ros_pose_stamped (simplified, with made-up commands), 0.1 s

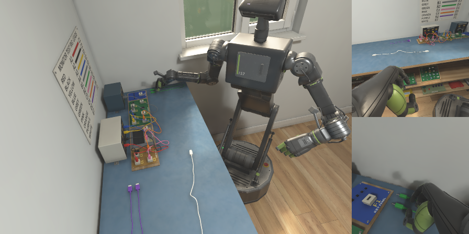R 106 -678 21, 36 -38 -86, -72 -70 1, 8, tips 18 30 106, 18 64 108, 6 44 74, -10 40 67, -22 39 60. L 360 259 137, -29 -41 -86, -82 57 0, 15, tips 17 -26 107, 17 -68 108, 7 -44 74, -10 -40 66, -21 -39 60. Base. Camera 1125 267 898, -61 -47 -65, -55 83 -9
right_pose: {position: {x: 0.1064, y: -0.6775, z: 0.0213}, orientation: {x: 0.888, y: -0.374, z: 0.246, w: 0.108}}
right_gripper: {position: 0.0082}
right_thumb: {thumb_x: 0.0179, thumb_y: 0.0303, thumb_z: 0.1059}
right_index: {index_x: 0.0182, index_y: 0.0635, index_z: 0.1077}
right_middle: {middle_x: 0.0064, middle_y: 0.0435, middle_z: 0.0739}
right_ring: {ring_x: -0.0099, ring_y: 0.0401, ring_z: 0.0666}
right_little: {little_x: -0.0216, little_y: 0.0390, little_z: 0.0599}
left_pose: {position: {x: 0.3602, y: 0.2592, z: 0.1371}, orientation: {x: 0.448, y: -0.855, z: 0.122, w: 0.231}}
left_gripper: {position: 0.0153}
left_thumb: {thumb_x: 0.0172, thumb_y: -0.0257, thumb_z: 0.1067}
left_index: {index_x: 0.0173, index_y: -0.0680, index_z: 0.1080}
left_middle: {middle_x: 0.0065, middle_y: -0.0439, middle_z: 0.0741}
left_ring: {ring_x: -0.0101, ring_y: -0.0401, ring_z: 0.0662}
left_little: {little_x: -0.0215, little_y: -0.0387, little_z: 0.0599}
base: {forward: 0.0000, left: 0.0000, turn_left: 0.000}

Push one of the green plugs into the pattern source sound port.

right_pose: {position: {x: 0.1112, y: -0.6793, z: 0.0049}, orientation: {x: 0.888, y: -0.374, z: 0.246, w: 0.109}}
right_gripper: {position: 0.0083}
right_thumb: {thumb_x: 0.0179, thumb_y: 0.0301, thumb_z: 0.1059}
right_index: {index_x: 0.0181, index_y: 0.0636, index_z: 0.1077}
right_middle: {middle_x: 0.0064, middle_y: 0.0435, middle_z: 0.0740}
right_little: {little_x: -0.0214, little_y: 0.0390, little_z: 0.0600}
left_pose: {position: {x: 0.3606, y: 0.2589, z: 0.1369}, orientation: {x: 0.448, y: -0.855, z: 0.122, w: 0.231}}
left_gripper: {position: 0.0157}
left_thumb: {thumb_x: 0.0173, thumb_y: -0.0254, thumb_z: 0.1069}
left_index: {index_x: 0.0178, index_y: -0.0682, index_z: 0.1078}
left_middle: {middle_x: 0.0065, middle_y: -0.0441, middle_z: 0.0735}
left_ring: {ring_x: -0.0101, ring_y: -0.0402, ring_z: 0.0661}
left_little: {little_x: -0.0212, little_y: -0.0387, little_z: 0.0600}
